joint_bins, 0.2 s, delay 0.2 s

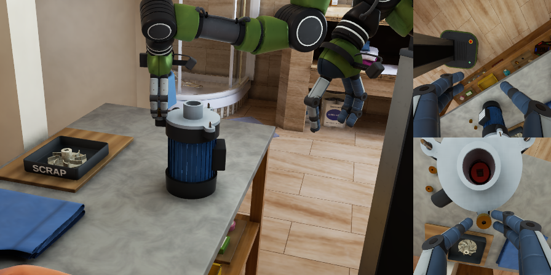R joints 10 8 93 -40 -111 -83, 476 -360 212, 0 0 -100, 48 88 0, 33, tips 0 -25 146, 12 24 146, -12 26 147. L joints -52 -18 132 -31 -87 -133, 305 26 284, 0 0 -100, 100 2 0, 63, tips 0 41 145, 12 -39 146, -12 -40 146. Torso joints 830. Base. Camera 951 617 588, -49 -78 -38, -86 52 4

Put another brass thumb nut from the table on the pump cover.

128 127 133 127 129 120 91 128 128 128 128 128 128 128 128 128 128 128 128 128 128 128 130 128 128 128 128 128 128 128 128 128 128 128 128 128
